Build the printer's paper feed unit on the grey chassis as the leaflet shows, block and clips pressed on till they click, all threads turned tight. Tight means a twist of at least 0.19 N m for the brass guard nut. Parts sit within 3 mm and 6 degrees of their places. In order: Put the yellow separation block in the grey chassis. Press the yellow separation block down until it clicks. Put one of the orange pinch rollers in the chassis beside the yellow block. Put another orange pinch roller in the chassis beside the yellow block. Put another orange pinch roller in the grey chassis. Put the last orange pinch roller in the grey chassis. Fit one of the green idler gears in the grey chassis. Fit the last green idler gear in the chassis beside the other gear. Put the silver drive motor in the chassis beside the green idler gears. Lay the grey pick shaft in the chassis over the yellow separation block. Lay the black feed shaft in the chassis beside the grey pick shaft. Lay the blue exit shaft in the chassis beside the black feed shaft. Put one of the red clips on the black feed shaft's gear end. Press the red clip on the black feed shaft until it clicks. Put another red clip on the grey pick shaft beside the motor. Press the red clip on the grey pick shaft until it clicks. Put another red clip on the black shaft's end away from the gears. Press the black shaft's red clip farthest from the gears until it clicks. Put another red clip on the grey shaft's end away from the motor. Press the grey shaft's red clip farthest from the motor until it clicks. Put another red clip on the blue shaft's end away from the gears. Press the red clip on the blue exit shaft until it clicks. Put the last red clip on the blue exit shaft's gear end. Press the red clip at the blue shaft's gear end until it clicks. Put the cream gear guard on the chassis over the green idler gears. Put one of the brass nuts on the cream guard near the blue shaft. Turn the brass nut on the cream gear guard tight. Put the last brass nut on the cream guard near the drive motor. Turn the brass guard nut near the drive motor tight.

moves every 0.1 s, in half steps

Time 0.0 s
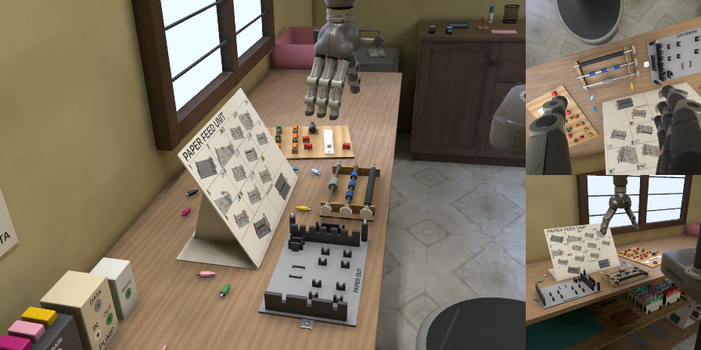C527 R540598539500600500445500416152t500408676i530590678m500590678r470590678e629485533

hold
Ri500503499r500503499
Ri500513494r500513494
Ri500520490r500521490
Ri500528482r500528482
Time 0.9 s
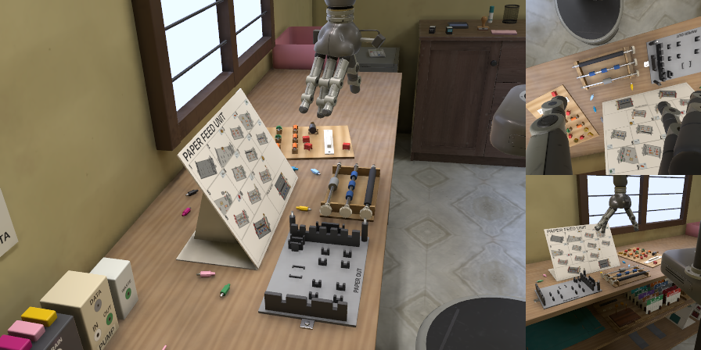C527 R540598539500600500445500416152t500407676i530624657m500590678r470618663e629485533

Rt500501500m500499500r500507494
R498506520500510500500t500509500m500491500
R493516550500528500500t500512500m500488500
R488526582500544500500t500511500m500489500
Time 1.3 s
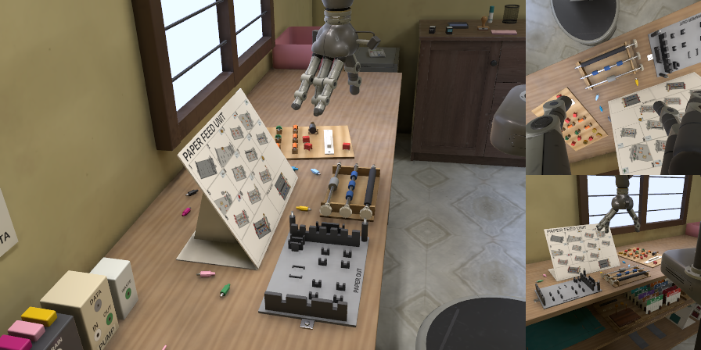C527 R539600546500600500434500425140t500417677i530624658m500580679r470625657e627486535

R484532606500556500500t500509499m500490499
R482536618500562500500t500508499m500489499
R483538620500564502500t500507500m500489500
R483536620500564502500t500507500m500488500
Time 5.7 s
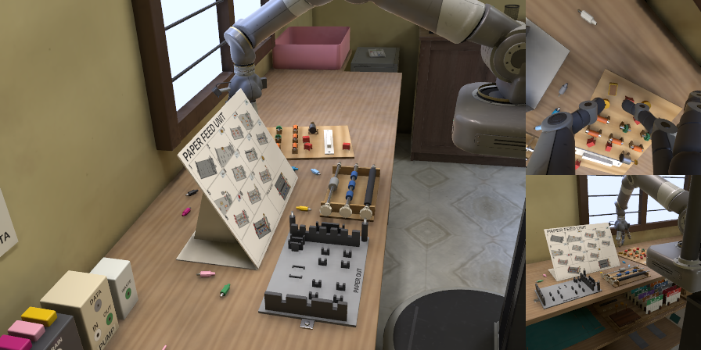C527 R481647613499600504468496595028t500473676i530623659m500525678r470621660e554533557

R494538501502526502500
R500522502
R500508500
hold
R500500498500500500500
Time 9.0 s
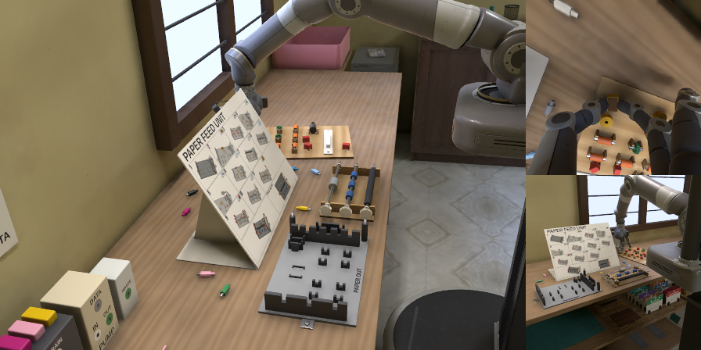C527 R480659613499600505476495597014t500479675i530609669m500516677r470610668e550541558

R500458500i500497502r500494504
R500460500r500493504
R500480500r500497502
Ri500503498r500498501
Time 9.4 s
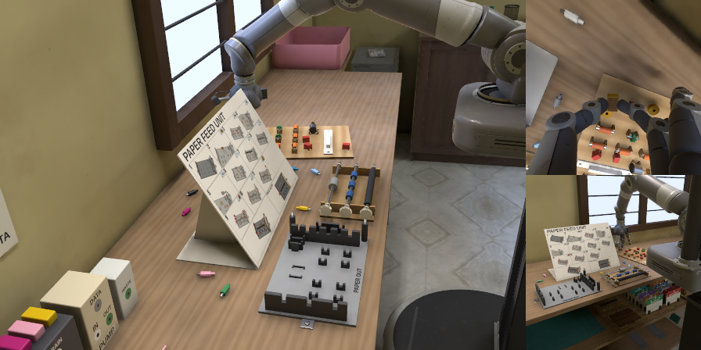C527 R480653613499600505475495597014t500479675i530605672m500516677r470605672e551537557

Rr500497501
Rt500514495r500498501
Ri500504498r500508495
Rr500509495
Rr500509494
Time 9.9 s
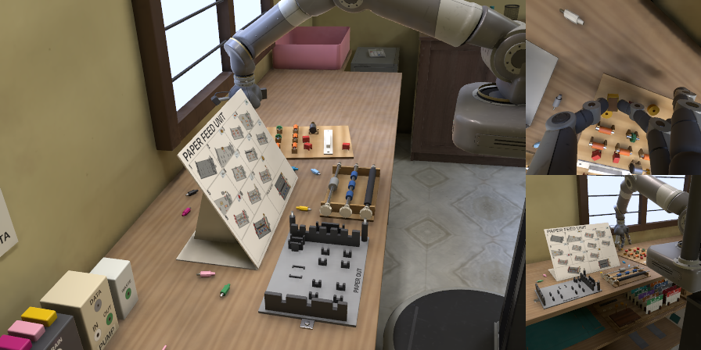C527 R480653613499600505476495597014t500479675i530607671m500516677r470609669e551538557

Ri500505496r500506495
Ri500507495r500504497
Ri500508494r500507494
Ri500508494r500508494
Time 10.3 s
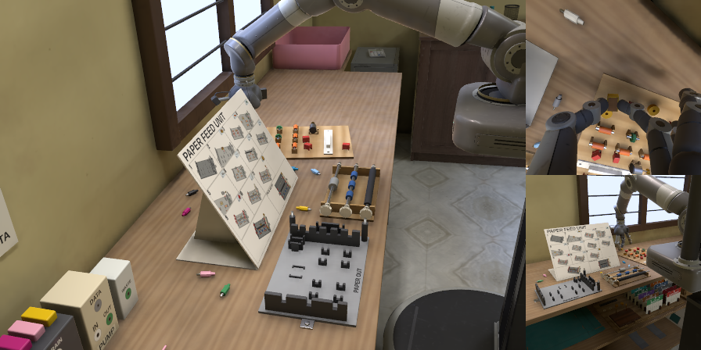C527 R480653613499600505476495597014t500479675i530614666m500516677r470616665e551538557

hold
hold
hold
R521488487500498500500
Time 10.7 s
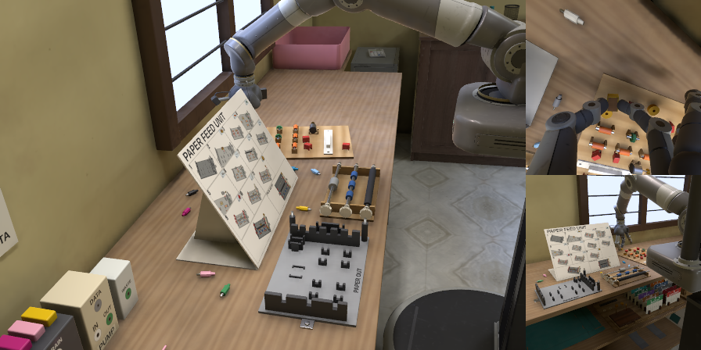C527 R481653612499600505475495597014t500479675i530619662m500516677r470622659e551538557

R543474475500496500500
R561460464500494500500
R571456458500494500500
R575454455500494498500
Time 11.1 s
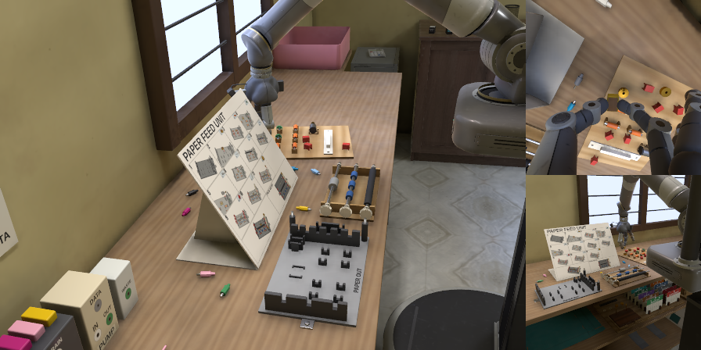C527 R495644604498600505471495596014t500479675i530619662m500516677r470622660e559522551

R576454453500494498500e552428459
R575454455498494498500e555432463
R575454455498494498500
R576454453498490498500
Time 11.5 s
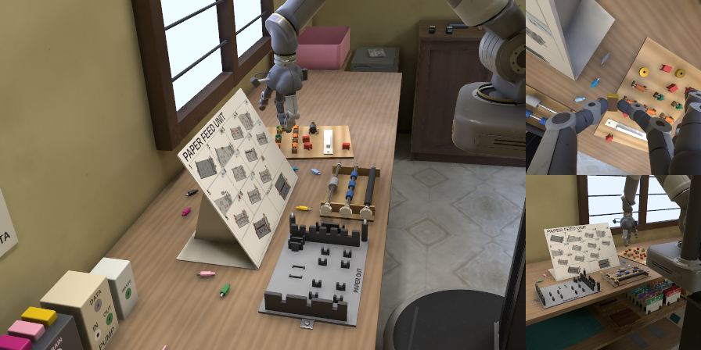C527 R511634594497600505466495594014t500479675i530619662m500516677r470622660e572505543

R574458448498484498500
R564464438501470496500
R554472428501452496500
R540482424498440498500
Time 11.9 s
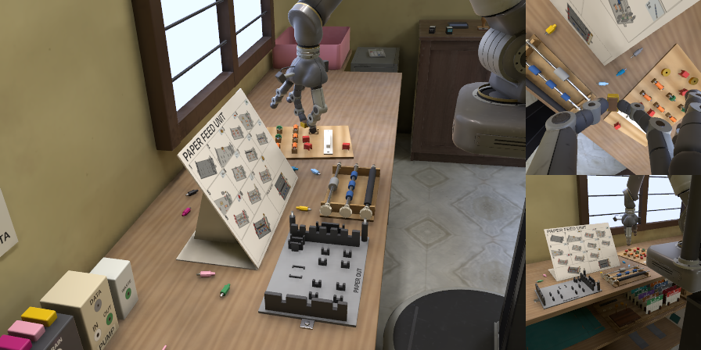C527 R525626579497600504441495580014t500479675i530619662m500516677r470622660e589493538

R530490426498434498500
R524494425501430496500
R522494423500430498500
R526492423498432498500
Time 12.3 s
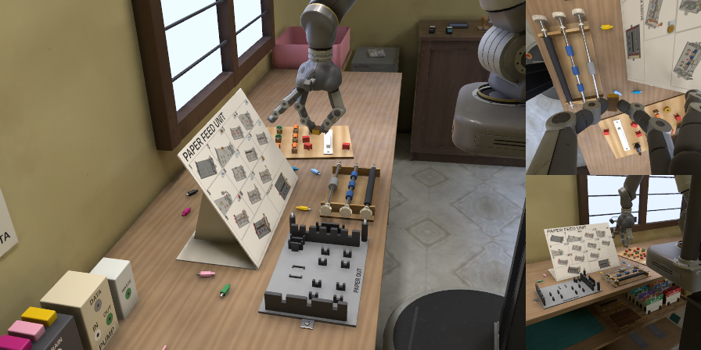C527 R530625562496600502408495538014t500479675i530619662m500516677r470622660e600487537

R527492428498432498500
R523492427498432498500
R522492423498434498500
R520496424500434498500
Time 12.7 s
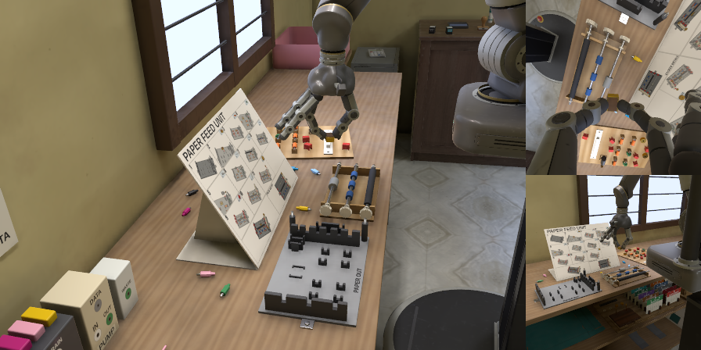C527 R536623545496600500401497486014t500479675i530619662m500516677r470622660e607484537

R513500425500432500500
R502506423498432498500
R492514421498432498500
R482520422500432500500
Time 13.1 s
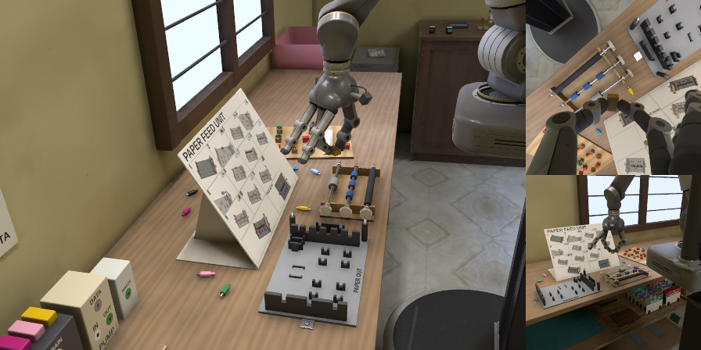C527 R536625528498600499422497437014t500479675i530619662m500516677r470622660e607485534

R480520421500432500500
R480520421498434498500
R480520421498434498500e462520475
R478520421500432500500e462520473
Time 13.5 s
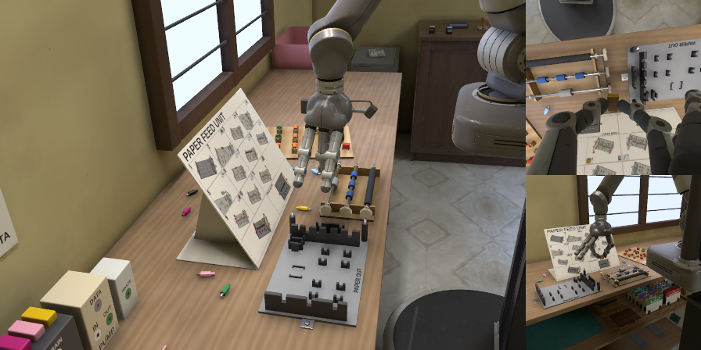C527 R531630510500600498465498406014t500479675i530619662m500516677r470622660e598489529

R478520419500432502500
R478522421500432502500
R477522423500432500500
R477522425500432500500
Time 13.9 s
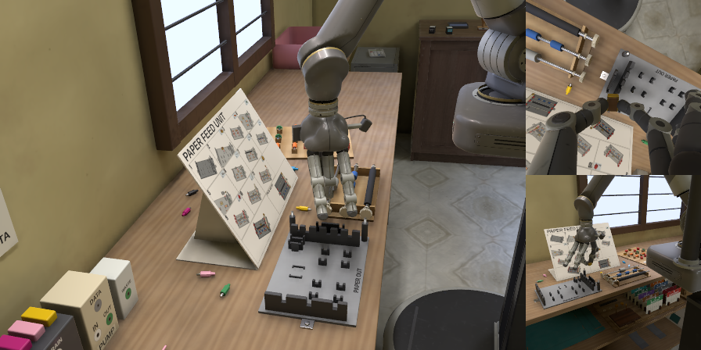C527 R526635492501600499518499402014t500479675i530619662m500516677r470622660e589494524

R474526428498432500500
R469534434498432500500
R466538441500434502500
R464540443500434502500
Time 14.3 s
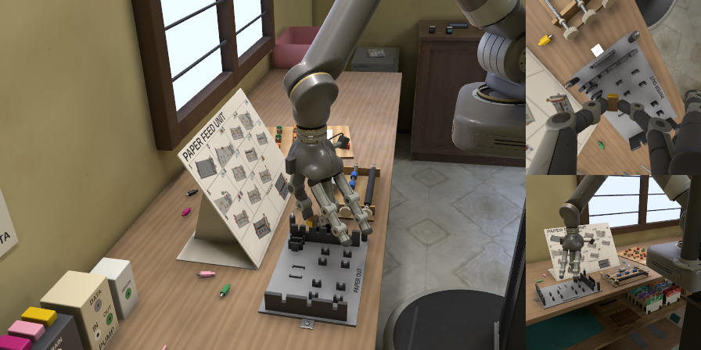C527 R520642479502600500561499421014t500479675i530619662m500516677r470622660e577504520

R462542442498432502500
R461544444498432500500e451558477
R463544447500436500500
R475540461500454502500
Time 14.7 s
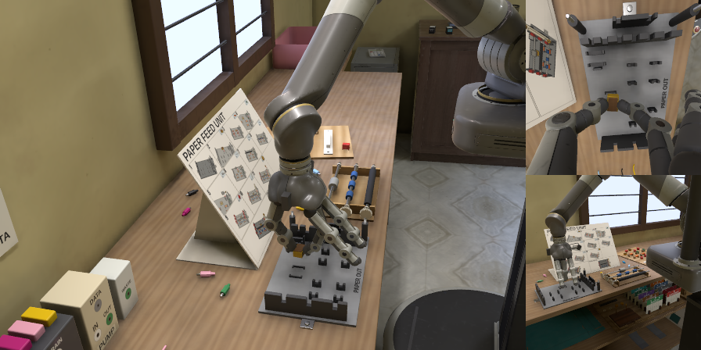C527 R511651466503600500592498461014t500479675i530619662m500516677r470622660e566517515

R487534479498474502500
R495518493498488502500
hold
hold
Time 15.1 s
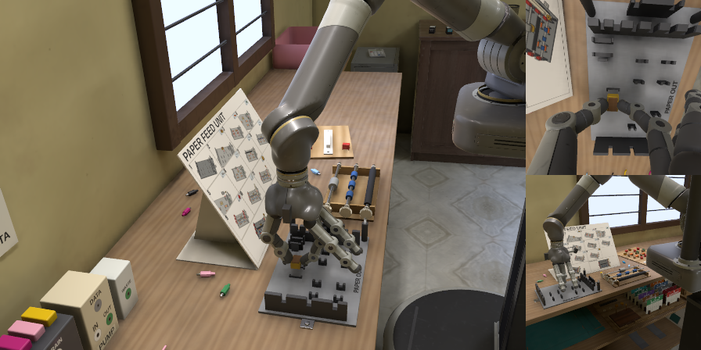C527 R509656463502600500596498474014t500479675i530619662m500516677r470622660e563522514

hold
R500500502
hold
hold
R500500502
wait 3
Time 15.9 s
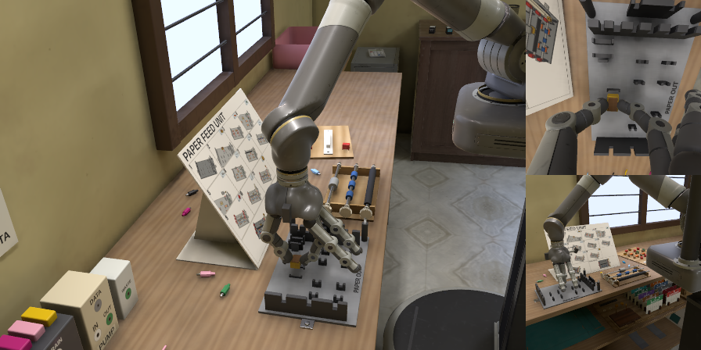C527 R509656464502600500596498473014t500479675i530619662m500516677r470622660e563521514

R502508498500500502500
R503514496
R502516498502500502500
R500514500
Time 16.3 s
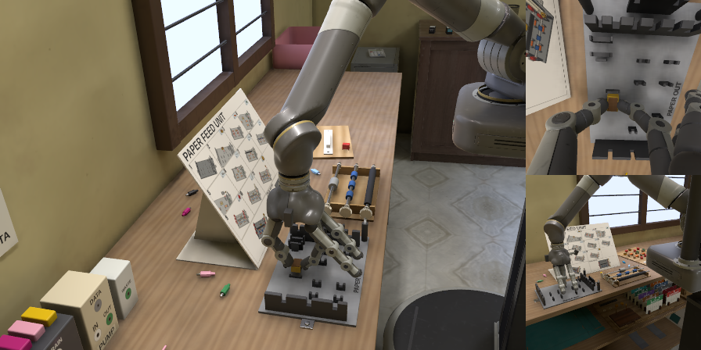C527 R510658463501600500596499473014t500479675i530619662m500516677r470622660e562522513

R500510502500496500500
R499506504500492500500
R500504502500504500500
R498502498500516500500
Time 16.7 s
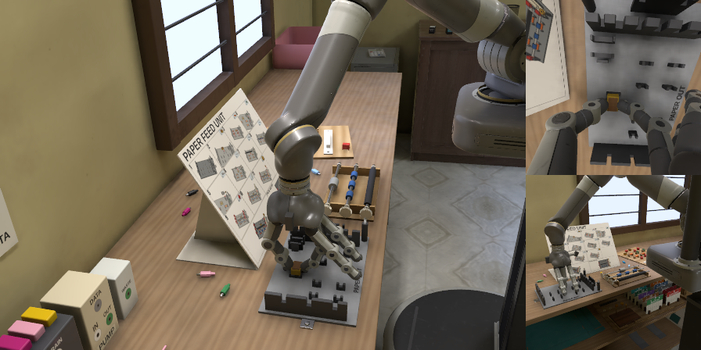C527 R509660463500600500597500474014t500479675i530619662m500516677r470622660e562523512

R498502498500502500500
R500502498500486500500
R502500498500498500500
R504500501500514500500
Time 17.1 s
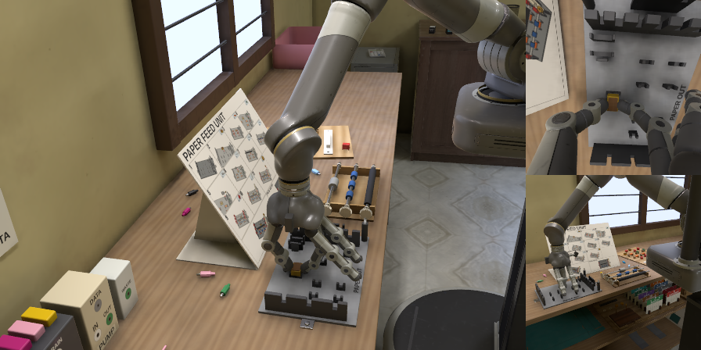C527 R509661463501600500597500475014t500479675i530619662m500516677r470622660e561524512

R502502500500508500500
R500502500500496500500
R500502500500494500500
hold
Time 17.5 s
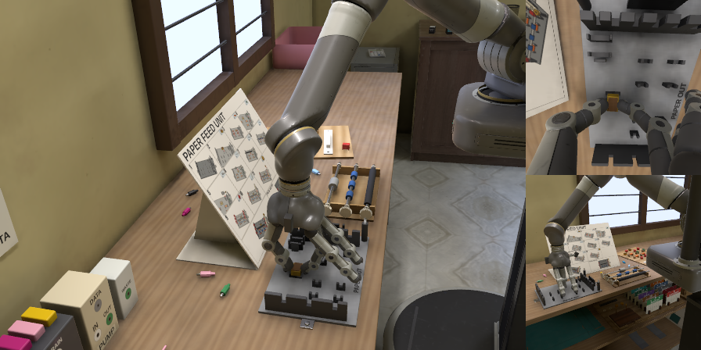C527 R509661463500600500596500472014t500479675i530619662m500516677r470622660e561524512

hold
Rt500507498i500503497m500489496r500501499
Rt500499500i500499500m500499500r500499500
Rt500498500i500499500m500501500r500499500
Rt500497500i500499501m500503500r500501499
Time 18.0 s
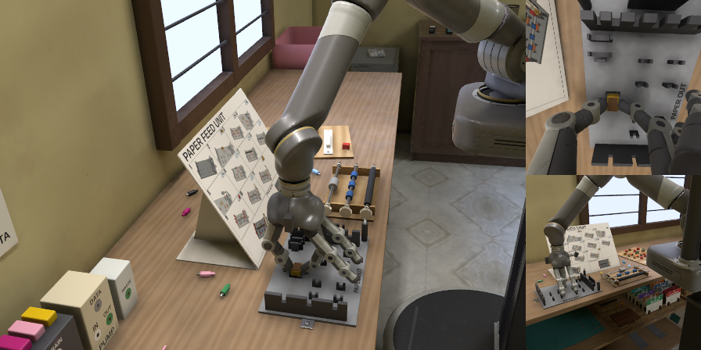C527 R509661463500600500596500473017t500478676i530618662m500518678r470618663e561524512

hold
hold
R500500502
Ri500501499m500502500r500504497
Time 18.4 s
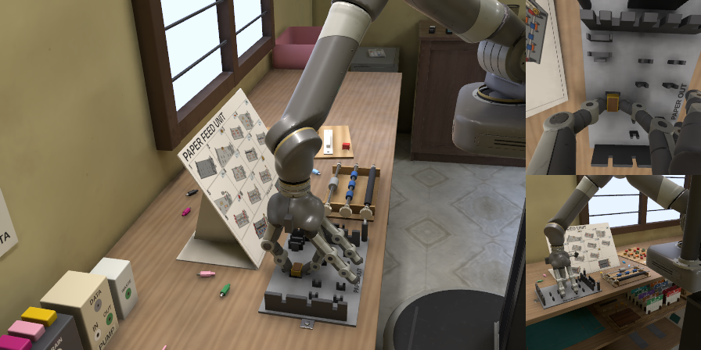C527 R510661463500600500596500473021t500476676i530619662m500520678r470619662e561524512

Ri500503497r500505496
Ri500505496
Rm500501500r500503497
hold
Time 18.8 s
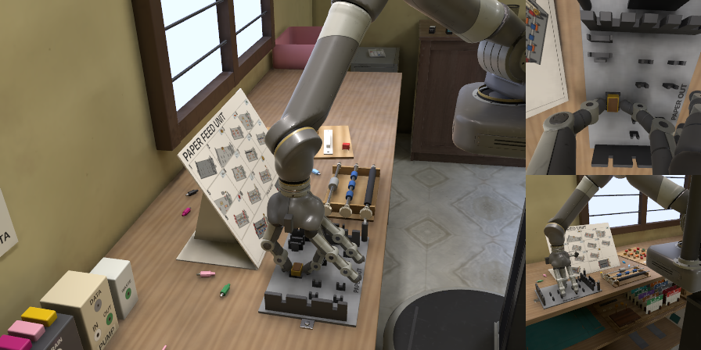C527 R509661463500600500596500473022t500476676i530623658m500521678r470622659e561524512

Ri500501499r500503497
R500488500
R500470500
R513464498497500493500
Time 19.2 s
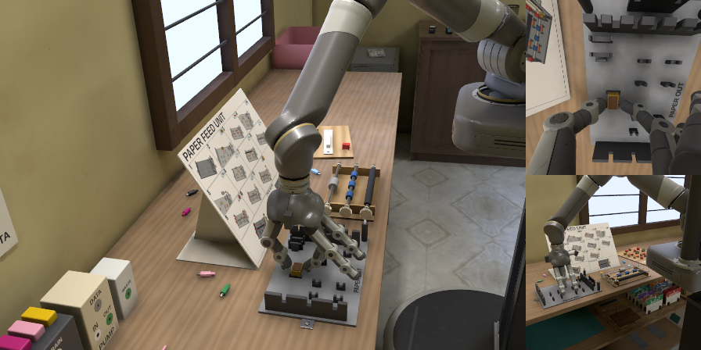C527 R509658463500600500596500472023t500476676i530624657m500522678r470622660e562522513

R532476494495500485500r500504496
R532496492495500483500
R517512495
R504520499r500503497
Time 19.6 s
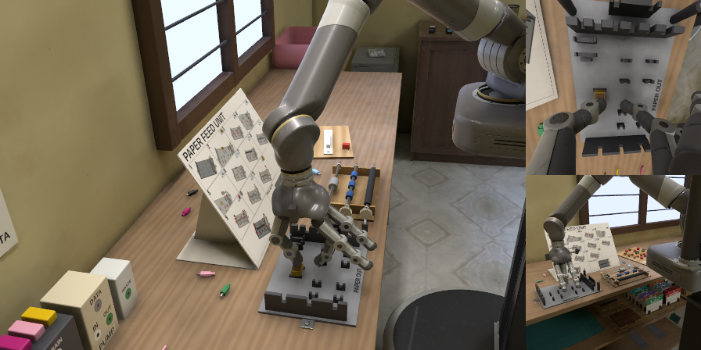C527 R515656462509600497596490473023t500476676i530624657m500522678r470622660e561522516

R500522500
R502526500r500503497
R504534499t500497501
R506534499t500495503
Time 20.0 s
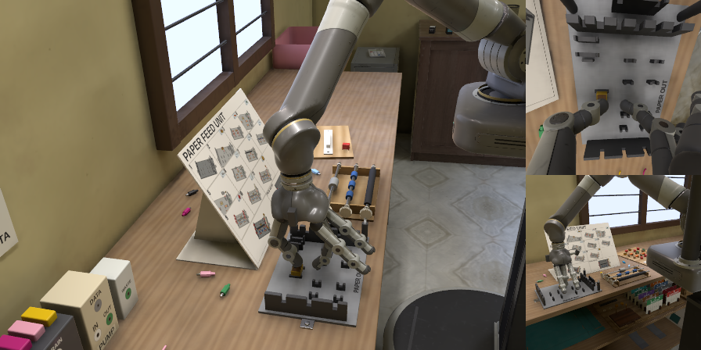C527 R514658462508600497596492472018t500480673i530624657m500522678r470621660e561523515

R511532498t500493504r500503497
Rt500491505
Rt500490506
Rt500489506r500503497
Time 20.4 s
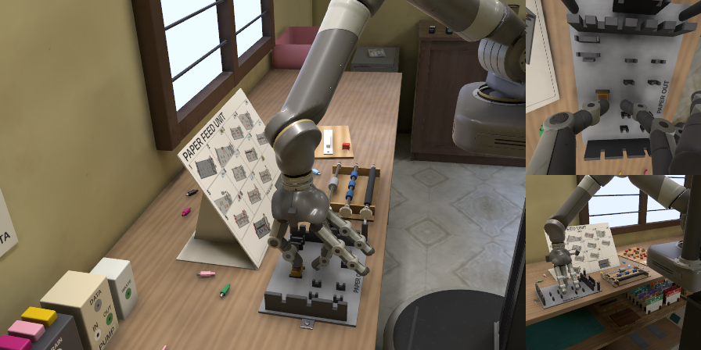C527 R514658462507600498596493472018t500481673i530624657m500522678r470620661e561523515

Rt500488506
Rt500487506r500503497
R509518497t500487506r500503497
R509492497t500486506r500503497
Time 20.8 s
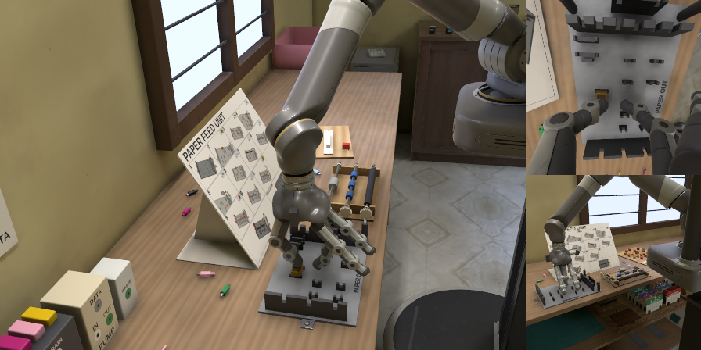C527 R515657462507600498596493472021t500478675i530624657m500522678r470618663e562522515

R510468514499502494500t500487505r500507494
R513446541499508496500t500493503
R524446567498514498500t500504498r500507494
R529464585500518500500t500508497e538442548
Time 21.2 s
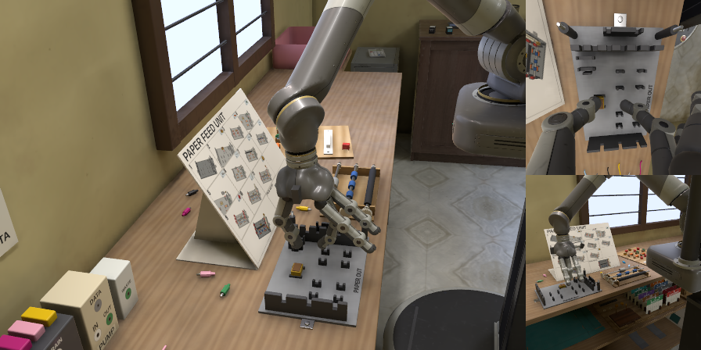C527 R518648470509600497594491467032t500467680i530624657m500522678r470624658e566514522

R532478591500520500500t500508496e541448544
R534480594500522500500t500505498
R534480595500524498500t500503499
R532482595500524498500
